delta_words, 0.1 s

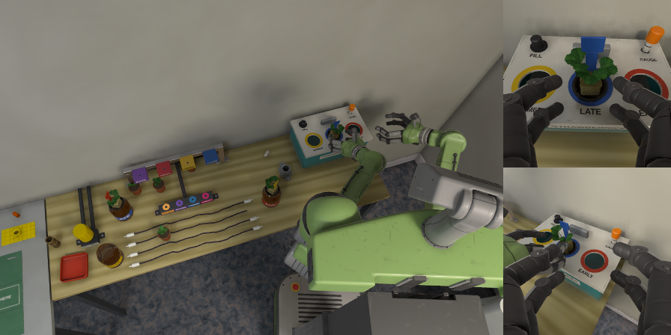R 541 1168 812, -67 47 58, 65 0 76, 59, tips 19 -37 146, 18 37 147, -18 37 147, -18 -36 147. L 390 1270 820, -25 58 78, 95 -1 31, 56, tips 18 36 146, 18 -36 146, -18 -37 147, -18 36 146. Base. Camera 1446, 2 88 47, 100 -2 0

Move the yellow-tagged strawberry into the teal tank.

R left 13 down 3 near 7 ccw 2 close 1t500500500i500500500m500500500r500500500 L left 23 up 18 near 30 ccw 4 open 1t500500500i500500500m500500500r500500500 B500500500
